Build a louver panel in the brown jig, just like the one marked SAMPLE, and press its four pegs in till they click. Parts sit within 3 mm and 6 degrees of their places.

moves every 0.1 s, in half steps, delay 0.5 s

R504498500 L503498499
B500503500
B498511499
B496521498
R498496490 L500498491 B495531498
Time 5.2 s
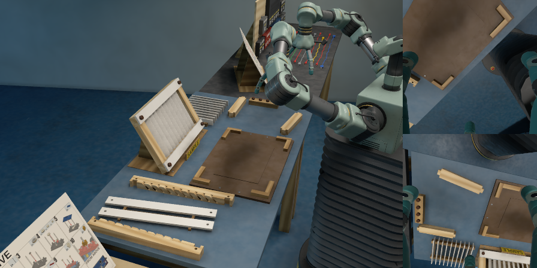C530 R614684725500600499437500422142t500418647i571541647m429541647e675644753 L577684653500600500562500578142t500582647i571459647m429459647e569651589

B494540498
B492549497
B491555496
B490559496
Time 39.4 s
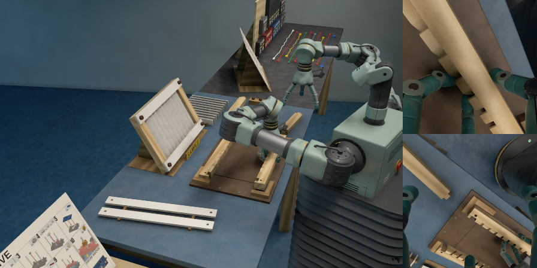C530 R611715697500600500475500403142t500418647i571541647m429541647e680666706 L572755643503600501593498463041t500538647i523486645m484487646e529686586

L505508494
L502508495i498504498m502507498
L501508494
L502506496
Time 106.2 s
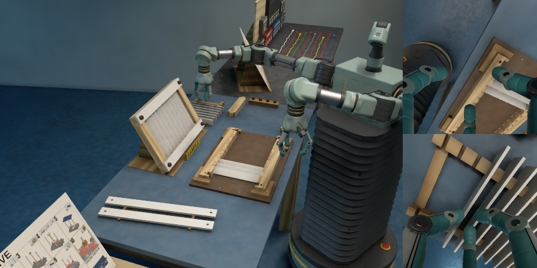C530 R504750780500600500463500407018t500482646i514509646m486508646e575693788 L582715595500600500421500439068t500542647i537479646m464479646e652668588

hold
hold
R504498500t500505500i497498500m504498500
Re493494490
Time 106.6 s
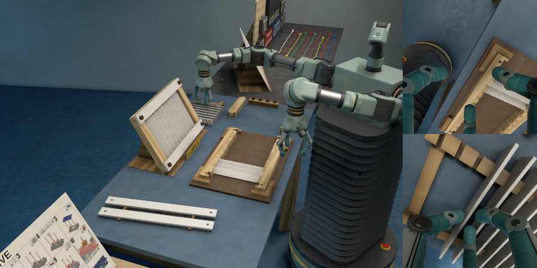C530 R504757780500600501463501407018t500482646i514509646m486508646e575694788 L582715595500600500421500439068t500542647i537479646m464479646e652668588

Rt500505500i497498500m504498500 Le489508504
Rt500505500i496498500m504498500
Rt500505500i496498500m504497500
Rt500499500i496497500m500499500
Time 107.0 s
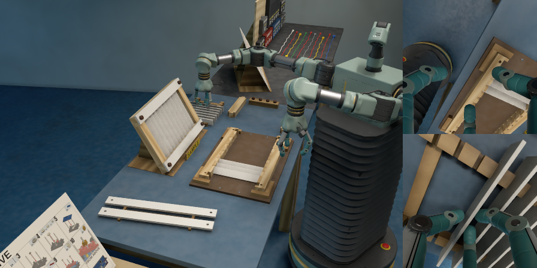C530 R504759780500600501463501407018t500482646i514509646m486508646e575695788 L582715595500600500421500439068t500542647i537479646m464479646e652668588

Rt500499499i496497500
Ri496496500m499500499
Ri495496499
Rt500506498i495496496m506496497
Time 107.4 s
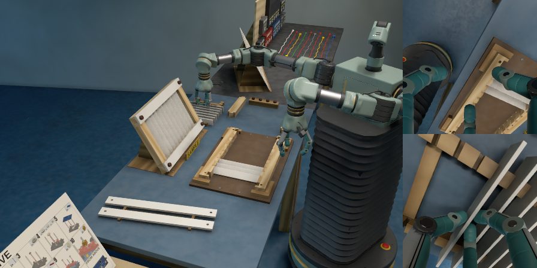C530 R504759780500600500463500407009t500487647i511507646m489507647e575694788 L582715595500600500421500439068t500542647i537479646m464479646e652669587

Rt500514494i486491489m516491491
Rt500521489i478486481m524486483
R504484500t500521487i477485480m524486481
R504466500m523486482
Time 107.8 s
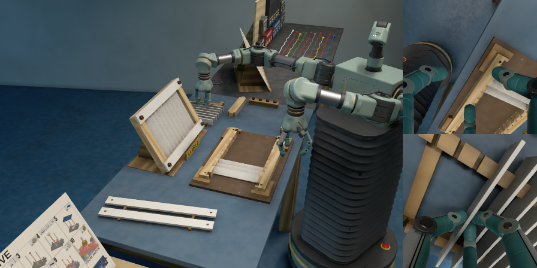C530 R504759780500600500463500407007t500486647i507505647m490506647e575694788 L582715595500600500421500439068t500542647i537479646m464479646e652669587

R503448499
R503438499t500520488
R506436496
R508436492500498500500
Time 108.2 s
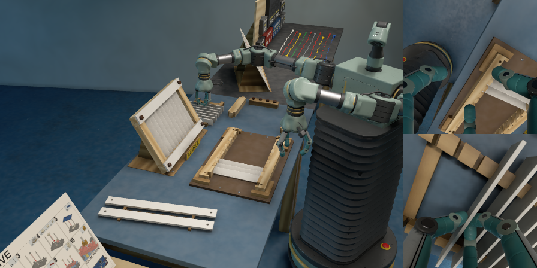C530 R504759780500600501463500407001t500489646i505504645m494505645e575694788 L582715595500600500421500439068t500542647i537479646m464479646e652669587

R521446478
R536462459501496498500
R558480434503494499500
R577490411503492499500
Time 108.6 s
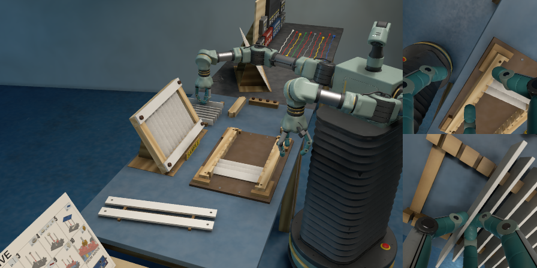C530 R504753780500600501463500407000t500489646i505505645m494505645e575693788 L582715595500600500421500439068t500542647i537479646m464479646e652669587

R590496396503492499500
R596498387503492499500
R598500384501490498500
R599502382501490498500
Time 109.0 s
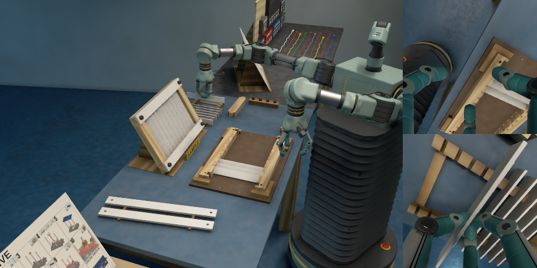C530 R507744776500600501465501406000t500489646i505505645m494505645e577692791 L582715595500600500421500439068t500542647i537479646m464479646e652669587

R599502382501486498500
R598502379503484499500e477484472 Le493502506
R594502378505476498500
R588502377507468499500
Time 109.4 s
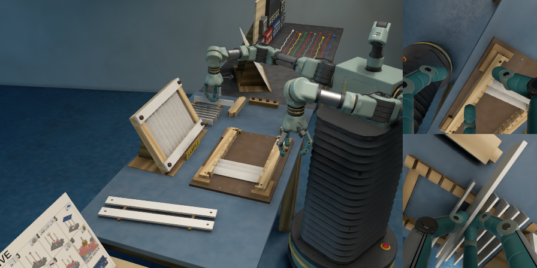C530 R518744762500600502468502405000t500489646i505505645m494505645e580693794 L583715595500600500421500439068t500542647i537479646m464479646e652669587

R579502382510462498500
R565502393510456498500
R549500410512452499500
R533500425511450500500
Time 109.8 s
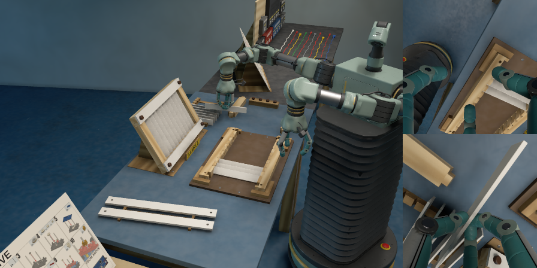C530 R532745743500600504475504403000t500489646i505505645m494505645e579693793 L582715595500600500421500439068t500542647i537479646m464479646e652669587

R521500437513448501500e464472427
R513500447512448503500
R509498451512448503500
R507498455511450505500
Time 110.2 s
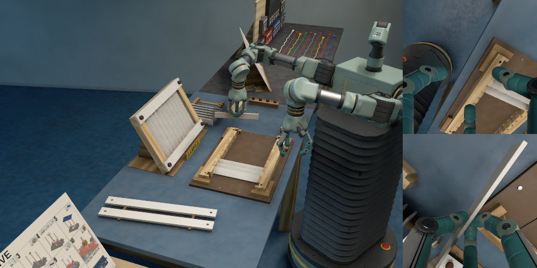C530 R544746724499600509494509401000t500489646i505505645m494505645e572689784 L582715595500600500421500439068t500542647i537479646m464479646e652669587

R506498457511450505500
R506500457510450507500
R506500457510450507500
R506500457509448509500
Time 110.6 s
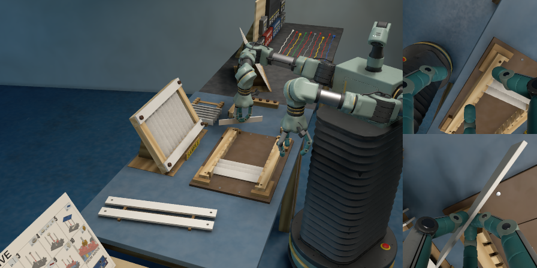C530 R548746712495599516524516404000t500489646i505505645m494505645e565684770 L582715595500600500421500439068t500542647i537479646m464479646e652669587

R504498456509448509500
R506498457509448510500
R506498457509450510500
R506500457506450511500
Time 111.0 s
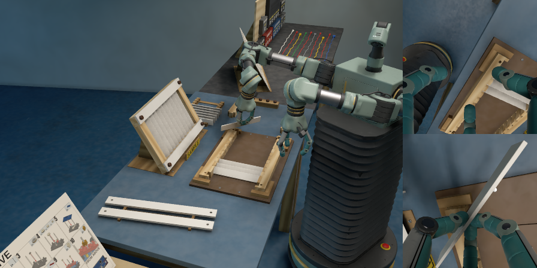C530 R548746706489598519546522414000t500489646i505505645m494505645e562681764 L582715595500600500421500439068t500542647i537479646m464479646e652669587

R506500457506450511500
R506500457506450511500e495484463
R506500457506448511500
R506498457503448512500
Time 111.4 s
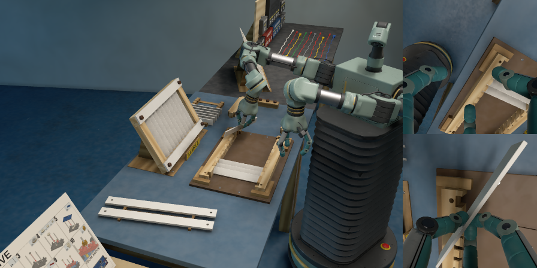C530 R548747699479596520567529431000t500489646i505505645m494505645e560679757 L582715595500600500421500439068t500542647i537479646m464479646e652669588

R506498457503448512500
R505498459501450512500
R505500459501450513500
R505500459501450513500
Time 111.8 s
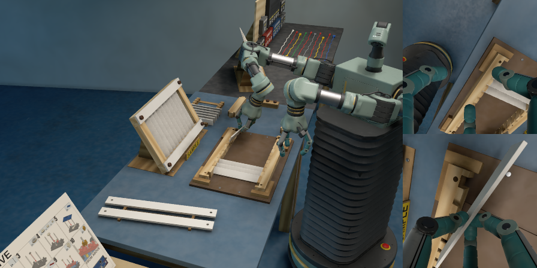C530 R548747692468593516581535453000t500489646i505505645m494505645e559677751 L582715595500600500421500439068t500542647i537479646m464479646e652669588

R507500459499448513500
R505498459499448513500
R505500459499448513500
R505500459497450512500
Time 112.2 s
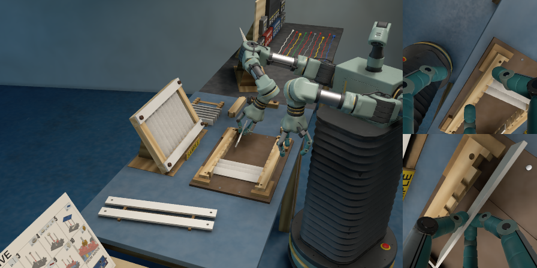C530 R548747685459591508588542478000t500489646i505505645m494505645e559675747 L582715595500600500421500439068t500542647i537479646m464479646e652669587

R504500460496450514500
R504500460494450513500e500508509
R504500460494450513500
R505498459493448510500
